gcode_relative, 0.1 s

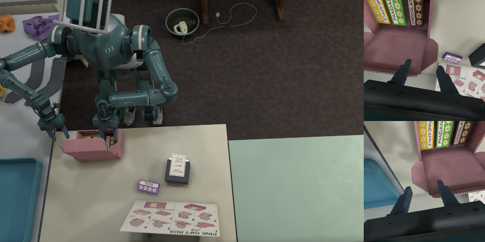R 528 -170 239, 49 14 -86, -22 98 3, 57. L 519 69 235, 50 -5 -86, 8 100 -1, 57. Base. Camera 928 513 1512, -36 -7 -93, -4 100 -5

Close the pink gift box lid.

T1 G91 G1 X3.9 Y-5.8 Z1.3 A1.1 B2.8 C-2.4 S64.4
T2 G91 G1 X2.0 Y6.7 Z1.5 A-1.4 B2.4 C2.9 S64.4
